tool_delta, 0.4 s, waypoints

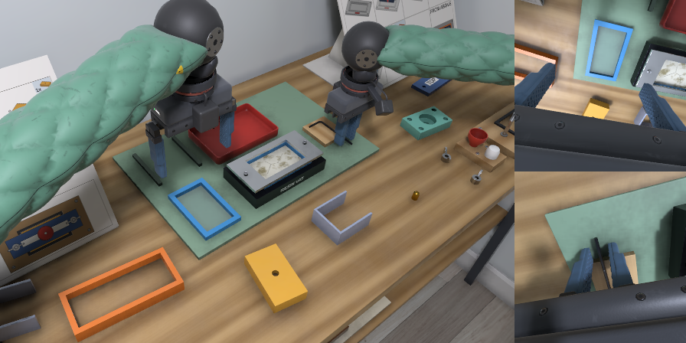R 221 638 762, 0 100 0, -78 0 -63, 22. L -69 514 555, 0 100 0, 78 0 63, 110. Base. Camera 667, 4 70 71, 100 -6 0

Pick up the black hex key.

R500500500501500500478 L500500500 B500500500
